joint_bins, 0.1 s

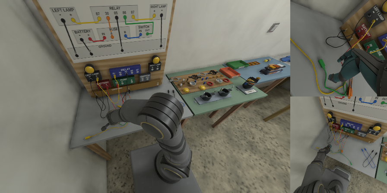R joints -49 14 -6 127 -69 20 89, 394 246 58, 2 -8 -100, 96 27 0, 30, tips 12 10 105, 13 69 106, 5 36 62. Torso joints 519. Base. Head -15 48. Camera 15 139 669, 65 -17 -74, -26 -97 0

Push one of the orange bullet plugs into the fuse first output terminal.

133 126 125 132 121 114 124 95 128 128 128 128 128 128 128 128 128 128 128 128 128 128 128
